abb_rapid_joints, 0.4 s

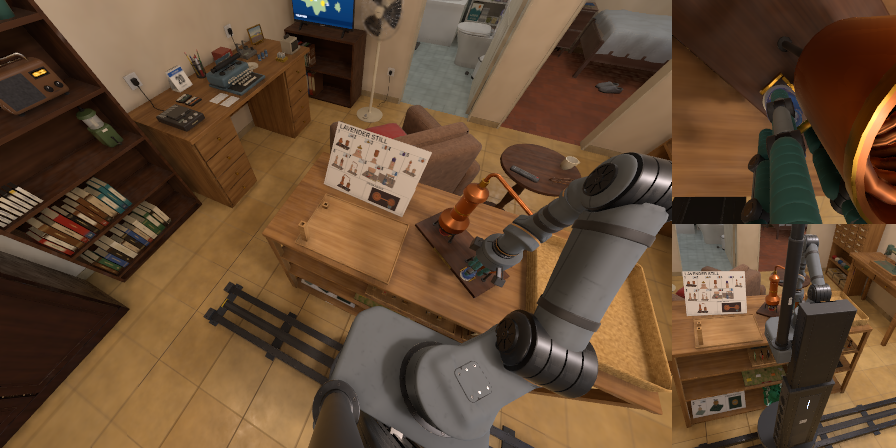R joints 44 -44 43 130 -64 4 9, 482 -127 883, 9 -6 -99, 78 -61 10, 34. Torso joints 840. Base. Camera 2 198 1660, 48 23 -85, 43 -90 0
MoveAbsJ [43.9,-43.9,43.0,130.4,-63.5,4.5,8.9], vmax, fine, tool0;
g_MoveTo 33.6;
Set_torso [840.4];
Set_base [0.0,0.0,0.0];

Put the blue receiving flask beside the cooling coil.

MoveAbsJ [26.9,-19.5,34.5,138.6,-58.7,4.0,-3.0], vmax, fine, tool0;
g_MoveTo 41.7;
Set_base [0.0,0.1,0.0];
